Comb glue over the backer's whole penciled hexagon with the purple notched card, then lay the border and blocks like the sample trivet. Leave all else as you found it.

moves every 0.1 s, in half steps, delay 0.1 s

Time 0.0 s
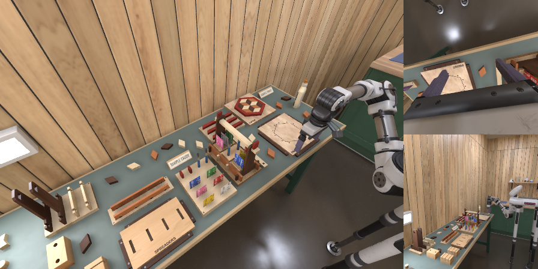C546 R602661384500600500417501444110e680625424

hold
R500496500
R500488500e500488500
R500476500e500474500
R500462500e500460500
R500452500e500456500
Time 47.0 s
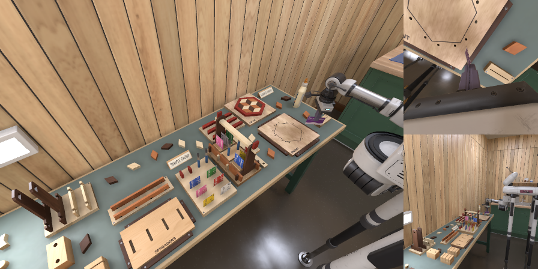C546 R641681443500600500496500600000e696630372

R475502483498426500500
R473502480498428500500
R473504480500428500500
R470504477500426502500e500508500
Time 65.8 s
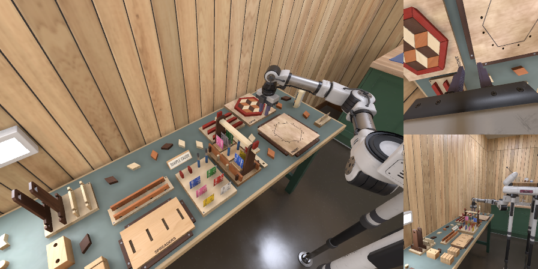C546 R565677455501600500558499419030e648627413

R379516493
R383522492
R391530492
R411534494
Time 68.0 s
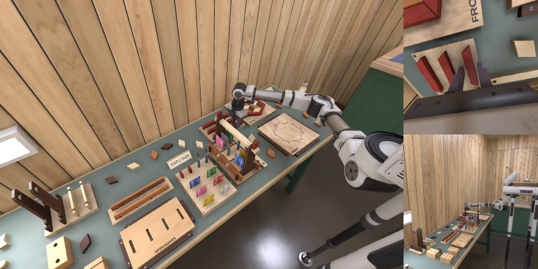C546 R537696453500600500558500418030e621636418

R500500500500500500500
hold
hold
hold
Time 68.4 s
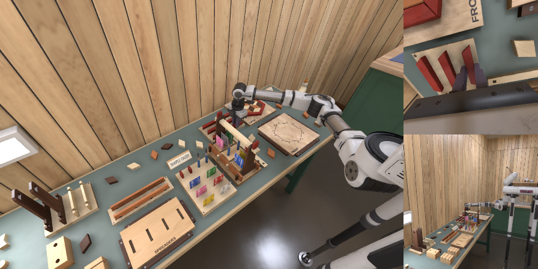C546 R538696453500600500558500418017e621636418

hold
R500488500
R502474500
R517458495500498500500
R539450490500494500500
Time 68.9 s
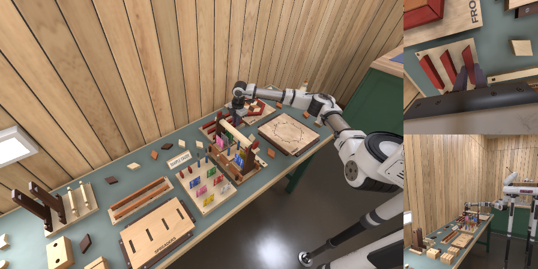C546 R539690453500600500559500419017e622634418

R567448483500490500500
R588454480500488500500
R603468475498486500500e603494478
R608476473498482500500e599500474
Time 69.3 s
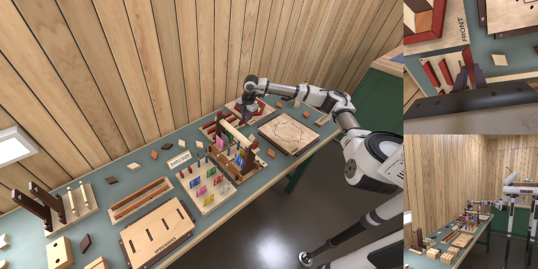C546 R555682449500600501564501423017e639630416

R610480474498480500500
R610484474498480500500
R612488474498478500500
R610492472498478500500
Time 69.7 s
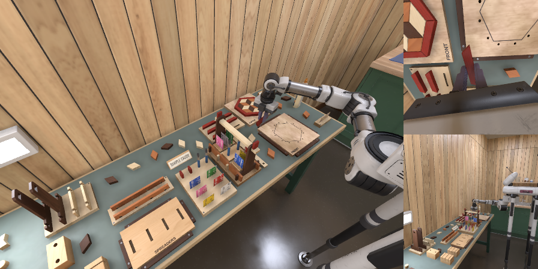C546 R579679444500600500576500435017e659630408

R610496472500478498500
R610498472500478498500
R612500474500478500500
R612504474498480500500
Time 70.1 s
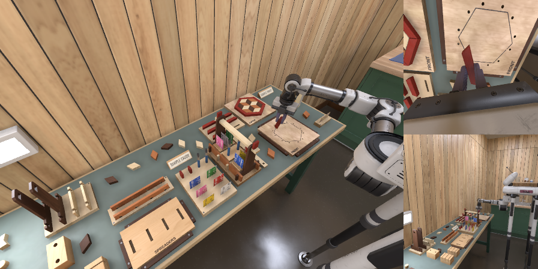C546 R598679439500600501584501446017e677630395

R610510474498482500500e574516421
R608518471498484500500
R599526476500486500500
R586534479500490498500
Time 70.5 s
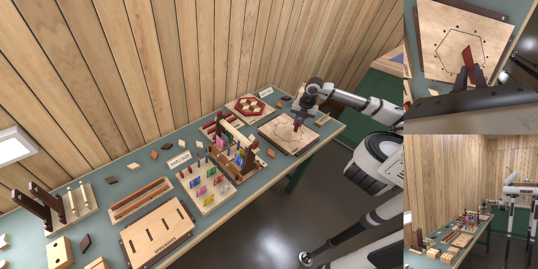C546 R622682433500600500590501456017e691634379

R556540485500492498500
R526538493
R506526499
hold
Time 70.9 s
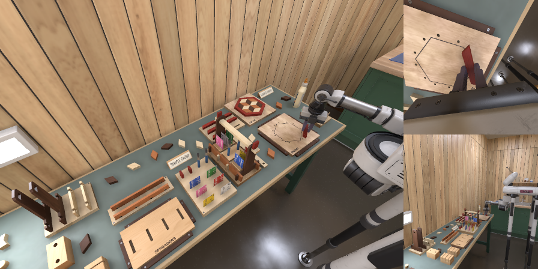C546 R627689432500600501591500459017e695637372

hold
hold
R500502500
R500506500
R500510498
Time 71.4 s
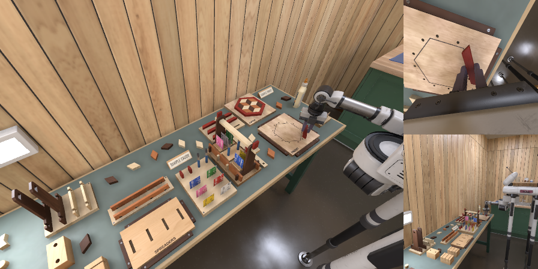C546 R627689432500600501591500459017e695637372

R500512500500502500500
R500510500
R500510500
R500512500
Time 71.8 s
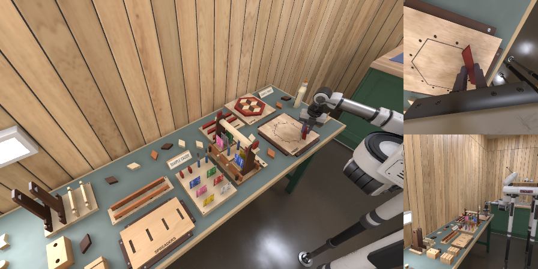C546 R627691432500600500591500458017e695638372

R500512500
R500512500
R500512500
R500512500
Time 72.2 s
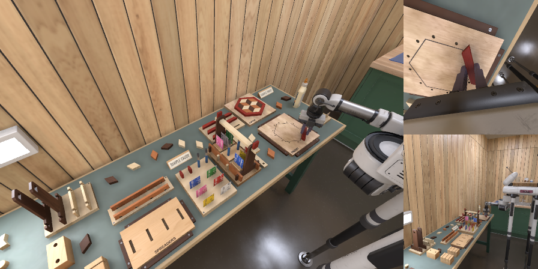C546 R627694432500600501591500458017e695639372

R500512500
R500512500
R500510500
R500510500
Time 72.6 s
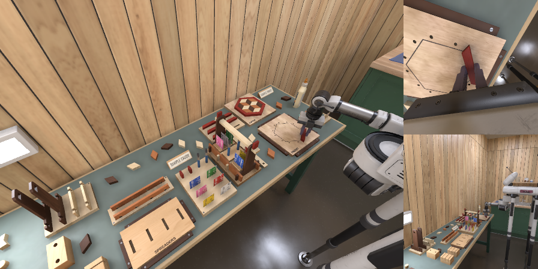C546 R627695432500600501591500458017e695640372

hold
R500502500
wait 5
R500502500500500500513
hold
hold
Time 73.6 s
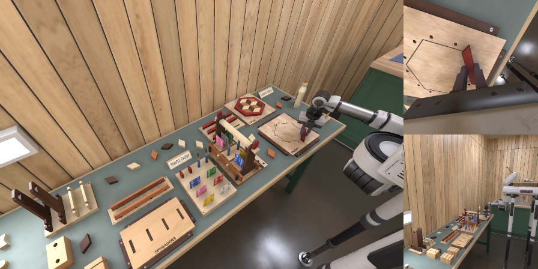C546 R627695432500600501591500458017e695640372

hold
hold
hold
R500490500
R500476500
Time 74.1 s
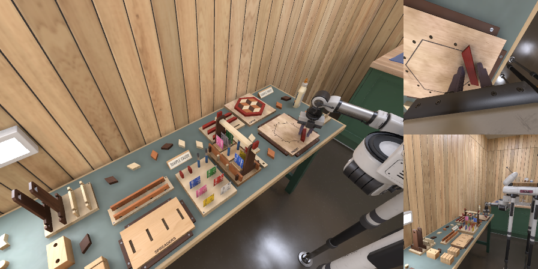C546 R627695432500600501591500458030e695640372

R485460505500502500500
R458448514500504500500
R427448526500508500500
R405456533500512500500
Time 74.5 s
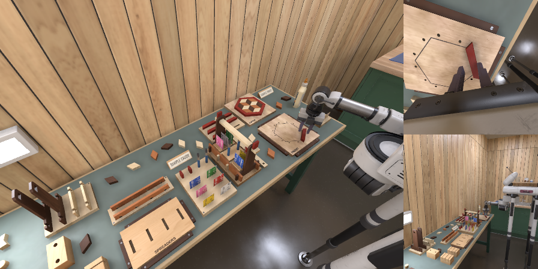C546 R622687434500600501590500456030e691635379

R391466534500516500500
R386472536500516502500
R386478538500518502500
R386482538500520500500
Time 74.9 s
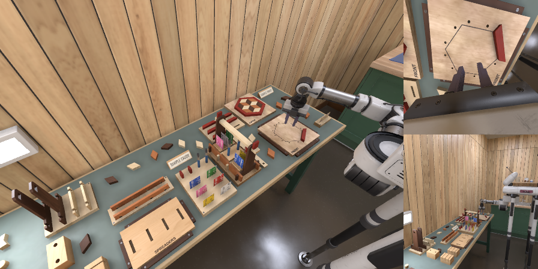C546 R601680440500600500585500447030e676631396

R386486538500520500500
R386488538500520500500e399494565
R386492538502520500500
R384496537502522500500
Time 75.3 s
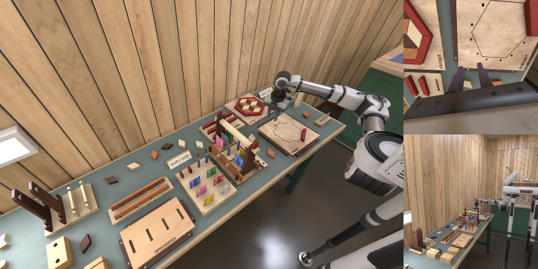C546 R578678448500600499576499436030e656629410

R386498539502520500500
R386502538500520500500
R386506538502518500500
R386512538502518500500
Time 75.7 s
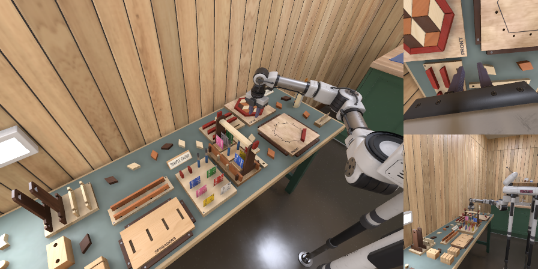C546 R555677455501600499566499425030e633627417

R392518537502514502500
R403528533502512502500
R427536526502508500500
R456538515
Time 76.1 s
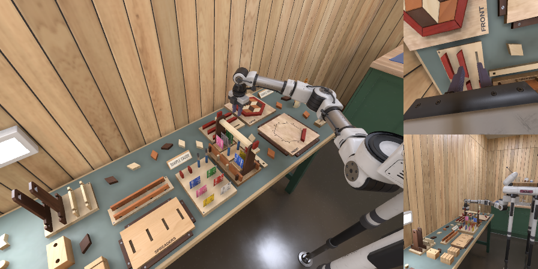C546 R534682462500600500559500419030e612628418

R482530508500502500500
hold
hold
R502500500
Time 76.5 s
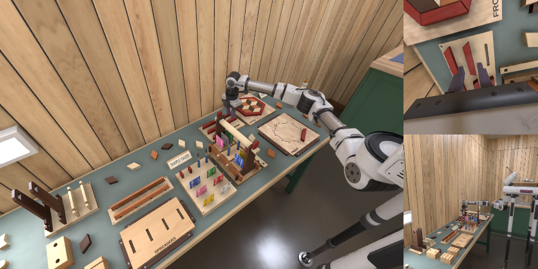C546 R530686463500600499558499418030e608630418

hold
R502502500
R500510502
R501520504
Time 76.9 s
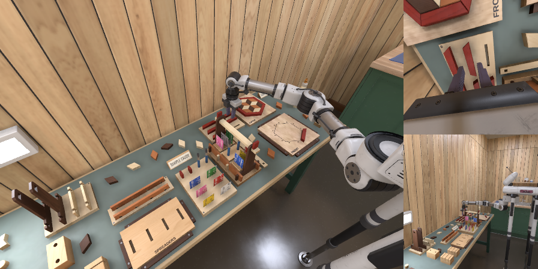C546 R530687463500600500558500418030e609630418

R499534504
R502542502502498500500
R500540500
R502528500500500500480
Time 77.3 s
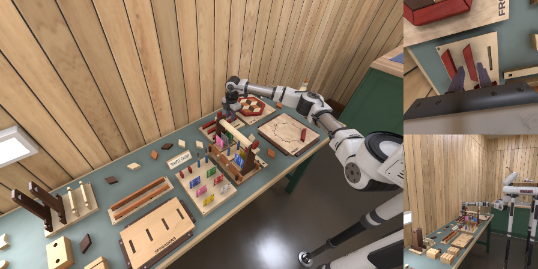C546 R530695464500600500558500419030e609634418

R500514500
R500506500500500500500
hold
hold
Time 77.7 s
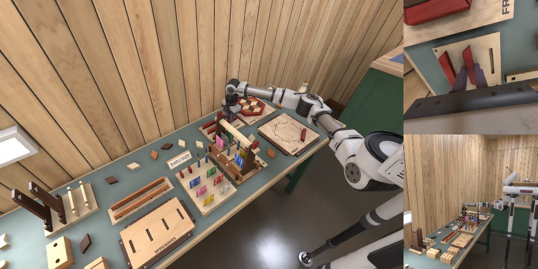C546 R530696464500600500558500419017e608635418

hold
R500498500
R500484500
R502466498500498500500
R519444498500490500500
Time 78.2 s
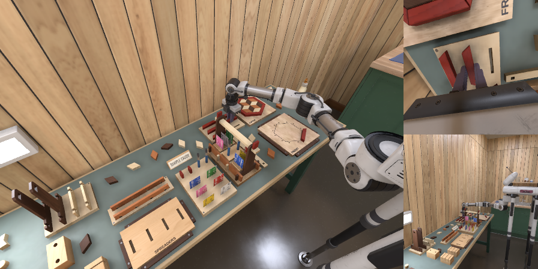C546 R531692464500600500559500419017e609633418

R542432494500480500500
R571432492500468500500
R595444487498460500500e597482498
R610460484498452500500e610492490
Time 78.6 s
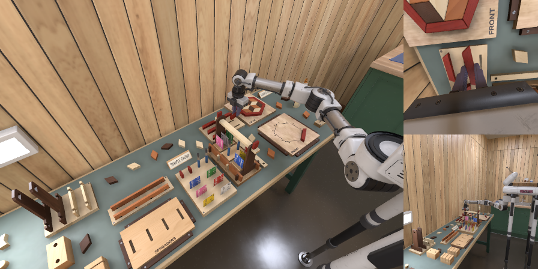C546 R543681462500600501573501432017e622627418

R615470485498446500500
R617480486498442500500
R620488484498438500500
R618492484500436500500
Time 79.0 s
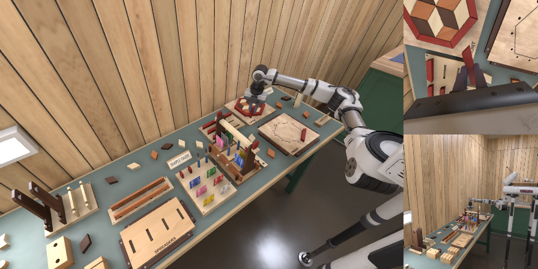C546 R569676459500600500596500471017e645627414

R620494484500436500500
R620500484500436500500
R620504484498438500500
R618510484498440498500
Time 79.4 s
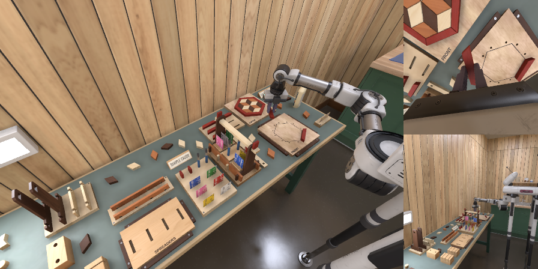C546 R593676456499600500599501513017e665627405

R618514484498442498500e582516439
R615520485500446500500
R613526485500450500500
R603536487500458500500
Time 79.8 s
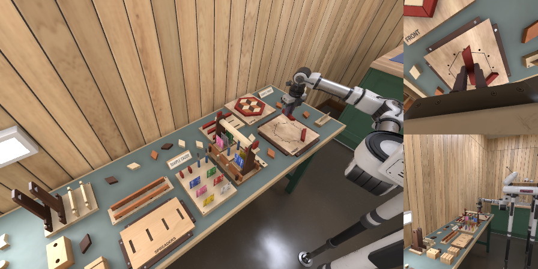C546 R613679453500600501590500544017e680630392

R586544487498468500500
R555544493498480500500
R527538497
R506524499
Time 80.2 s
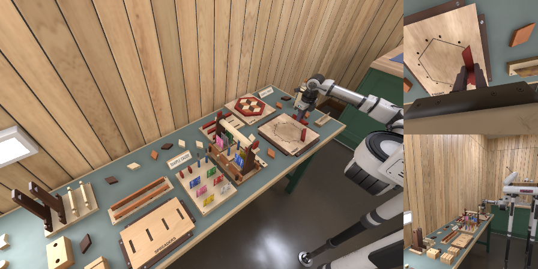C546 R625688452500600500581501558017e687634385

hold
hold
hold
R500502500
R500506502
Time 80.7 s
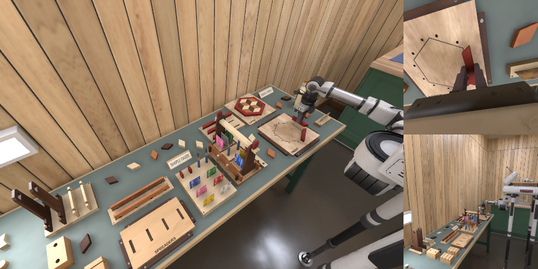C546 R626689452500600500581500558017e687635385

R500512502
R500512502
R500512500
R500510500
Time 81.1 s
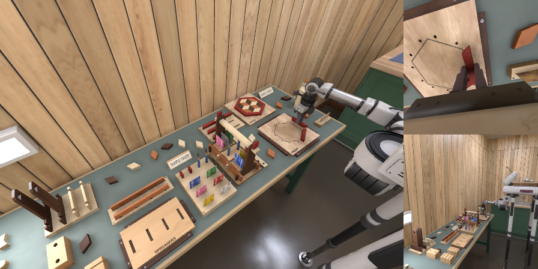C546 R626691452500600500581500558017e686636385

R498510500
R496510499
R496512499
R498512498
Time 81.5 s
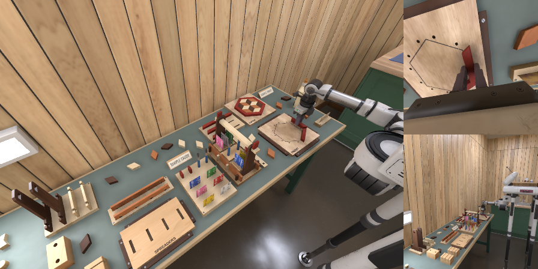C546 R625693452500600500581500558017e686637385

R500512498
R500514500
R500514500
R500512500
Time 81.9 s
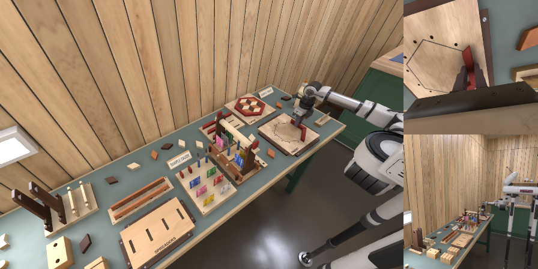C546 R625696452500600500581500558017e686638385

hold
hold
R500502500
hold
hold
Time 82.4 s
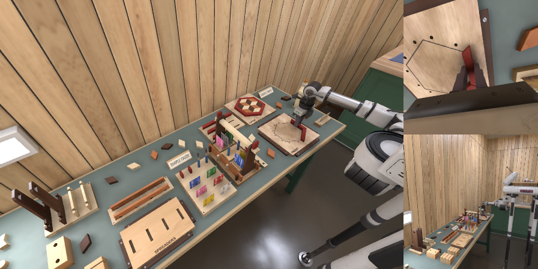C546 R625696452500600500581500558017e686638385

hold
hold
hold
R500502500500500500513
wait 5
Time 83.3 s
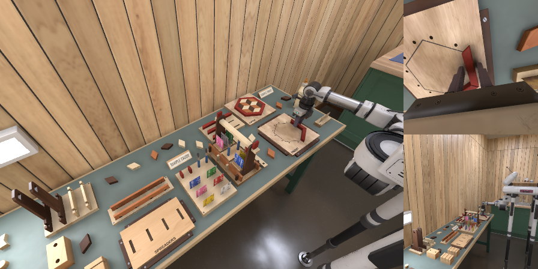C546 R625696452500600500581500558030e686638385

R500492500
R498476500
R485460503500506500510
R457450509500514500500
R427448517500526500500
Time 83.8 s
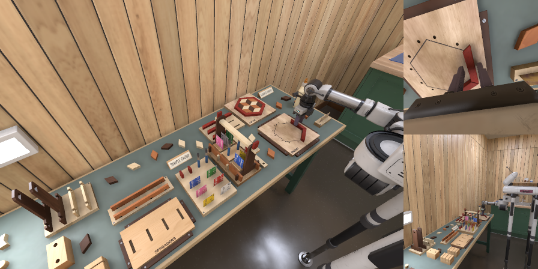C546 R623691452500600500583500556032e685634387

R401454522500536500500
R388464526500544500500
R382472527500550500500
R380478526500554500500
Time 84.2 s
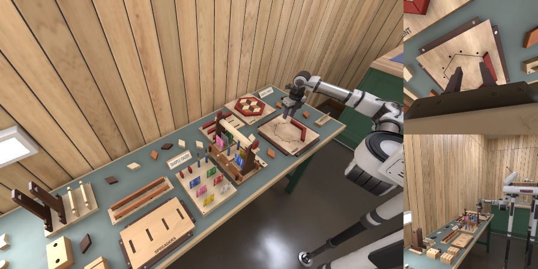C546 R604682456500600500594500533040e671630400

R380482526500558500500
R380486526502562500500
R380488526502564500500
R380492526502564500500e391498545
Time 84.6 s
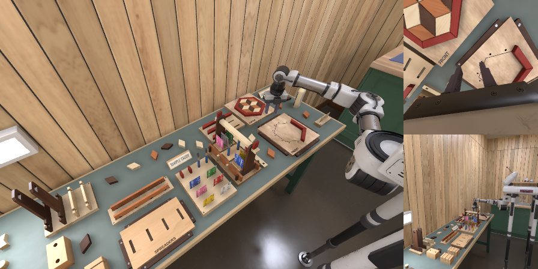C546 R580678461500600500600500493040e652628411

R380494526500562500500
R380498526500562500500
R380500526502560500500
R380504526502556500500
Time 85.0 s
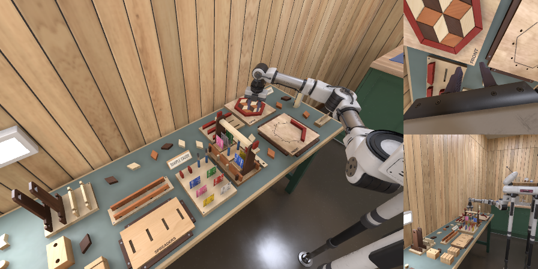C546 R553677467500600500585500447040e628627418

R382510527502552500500
R386518525502546500500
R395528523502538500500
R416534519502528500500
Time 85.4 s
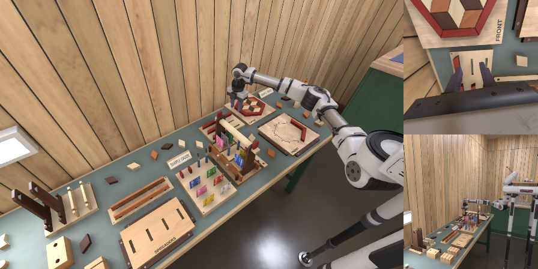C546 R533680471500600500566500425040e602627417

R450538514500516500500
R480530508500508500500
R495518505
R500504502
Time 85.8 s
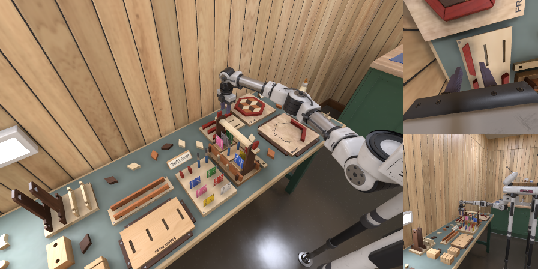C546 R523686474500600499557499418040e592629415

hold
hold
R500508502
R499520504
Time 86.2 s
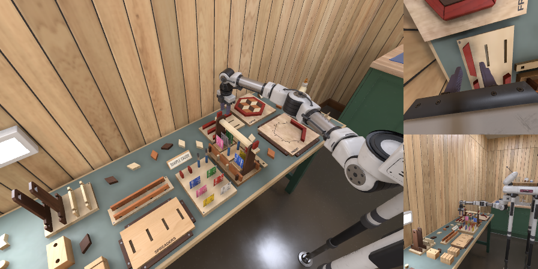C546 R523686474500600500557500418040e592629415

R498534502500498500500
R498540502
R500538500502498500500
R500528500502498500470
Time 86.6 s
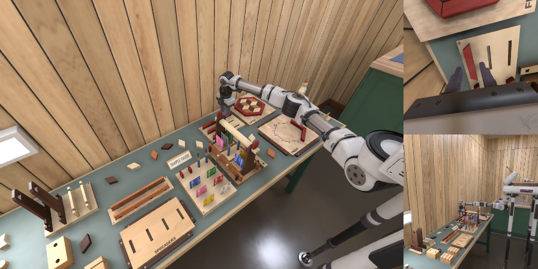C546 R523694474500600500558500419040e591632414

R500516500
hold
hold
hold
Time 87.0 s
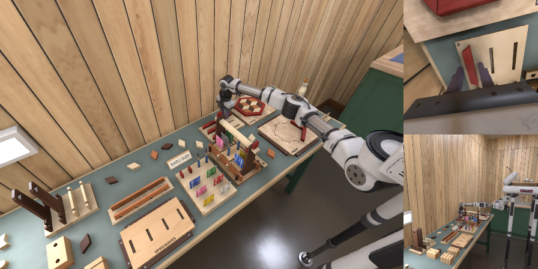C546 R523696474500600501559501419020e591633414

hold
R500496500
R500484500
R504468499500498500500
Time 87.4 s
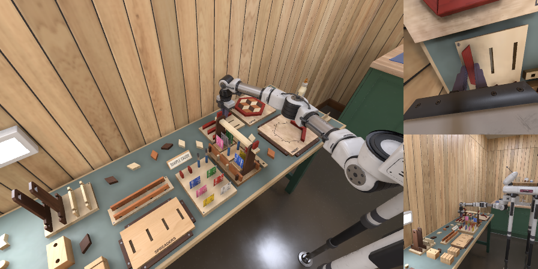C546 R523695474500600501559501419017e591633415

R526454495500484500500
R551448492500466500500
R574452489498448500500
R584464487498436500500
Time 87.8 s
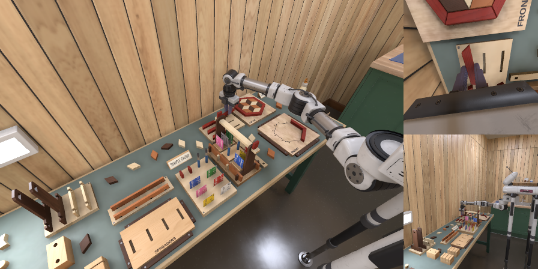C546 R531686473500600501574501433017e604629418

R585474485498428500500
R581482486498428500500
R576486487498428500500
R574490487498428500500e575504495
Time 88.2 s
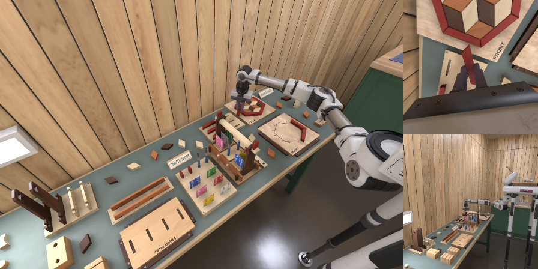C546 R548681470500600500597500476017e622627418

R572490486500428500500
R570492488500428500500
R568494490500428500500
R568496490498428500500
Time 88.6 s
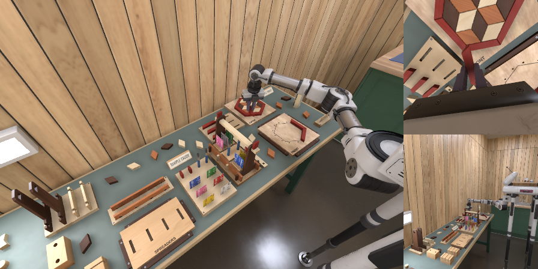C546 R562680468500600501597500525017e637628416

R568498488498428500500
R570498488500428500500
R570500488500428500500
R572500488500428500500
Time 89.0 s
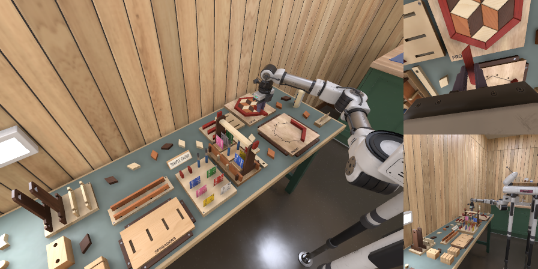C546 R576679465500600501573500569017e650627412

R574502489498428500500
R576504487498428500500
R582508487500428500500
R587512483500428500500e568514459
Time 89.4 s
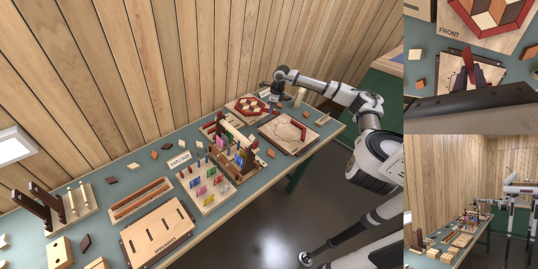C546 R593681463500600501525500597017e662627406

R589524484500434500500
R581534486498444500500
R555538491500464498500
R526536495500480498500
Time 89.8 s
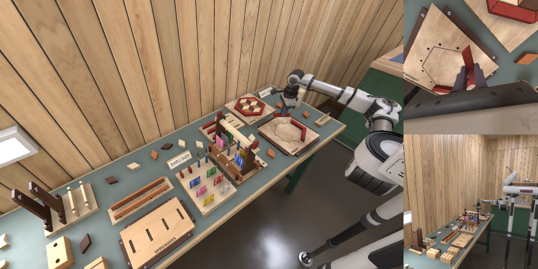C546 R607687460500600500492500600017e673631399

R506522499
hold
hold
R500500500
hold
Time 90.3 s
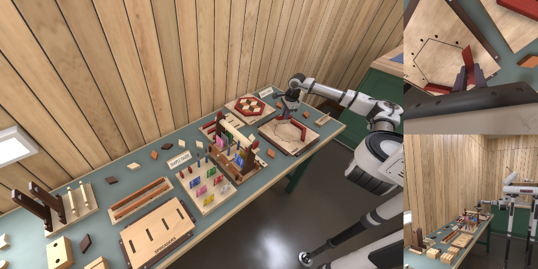C546 R607689460500600500490500600017e674632398

R500504500
R500508500
R502510498
R502510500
